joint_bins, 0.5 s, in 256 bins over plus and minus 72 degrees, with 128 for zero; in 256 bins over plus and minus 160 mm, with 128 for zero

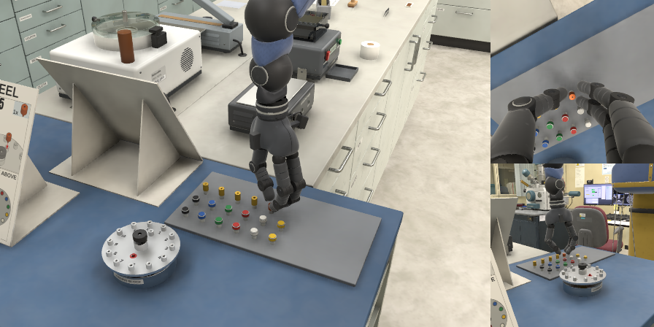R joints 96 28 -126 103 -55 3 19, 696 -130 44, -8 6 -100, -79 60 10, 15, tips 0 -20 176, 15 18 178, -15 18 178. Torso joints 868. Base. Camera 490 667 659, 27 -79 -55, -95 -32 0

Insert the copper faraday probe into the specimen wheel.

127 128 128 128 128 128 128 26 128 128 128 128 128 128 128 128 128 128 128 128 128
